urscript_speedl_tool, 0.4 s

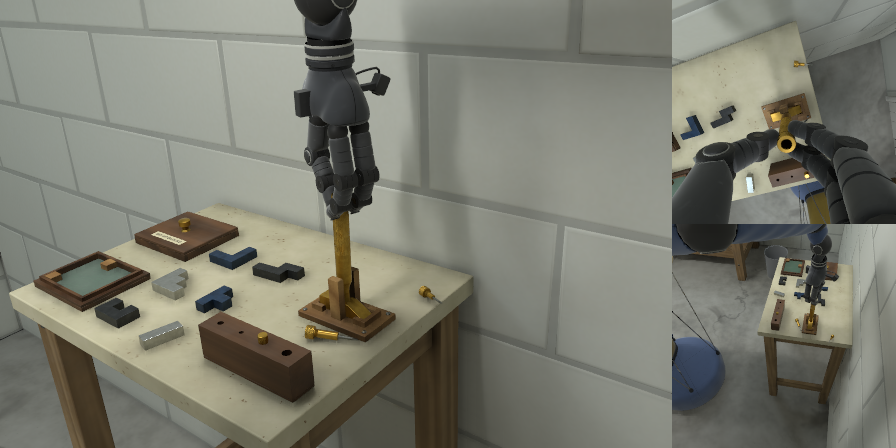R -19 325 829, -1 100 3, 49 3 -87, 8, tips 0 -17 176, 15 14 177, -15 14 178. Camera 509, -3 40 92, 100 7 0

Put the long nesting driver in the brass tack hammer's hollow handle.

speedl(in_tool([0.005, 0.005, 0.000, -0.01, 0.04, 1.93]), a=5)
rq_move(255)
set_thumb([0.000, 0.000, 0.000])
set_index([0.000, 0.006, 0.003])
set_middle([0.000, -0.004, -0.001])
